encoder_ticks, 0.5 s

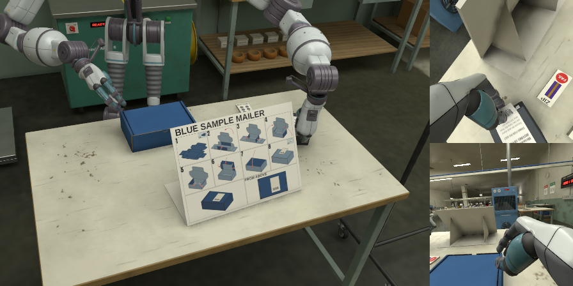R joints 30 37 -43 122 20 -37 61, 576 35 152, 16 68 -72, 93 12 33, 11, tips 21 42 153, 30 74 155, 6 74 154. L joints 54 61 -36 65 67 -89 -6, 594 676 93, -64 0 -77, -77 0 64, 0, tips 21 -47 153, 29 -64 155, 6 -67 154. Torso joints 531. Base. Camera 1859 287 1019, -78 6 -62, 1 100 8
2386,2473,1557,3436,2271,1631,2740,11,21,42,153,30,74,155,6,74,154,2659,2739,1633,2788,2807,1039,1981,0,21,-47,153,29,-64,155,6,-67,154,531,0,0,2048

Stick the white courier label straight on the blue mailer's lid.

2384,2472,1556,3434,2271,1633,2740,11,22,42,153,30,73,155,6,74,155,2660,2792,1642,2860,2844,998,2008,0,22,-56,150,29,-58,152,6,-64,153,533,0,0,2048
